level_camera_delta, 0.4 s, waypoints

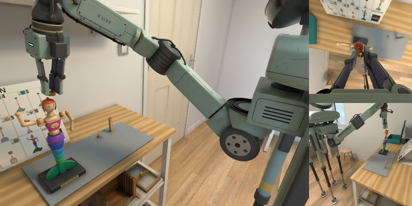R -282 164 475, -18 98 10, 47 0 88, 18. Base. Camera 498, 2 39 92, 100 -5 0

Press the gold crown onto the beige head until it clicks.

R492502500500500501482 B500500500
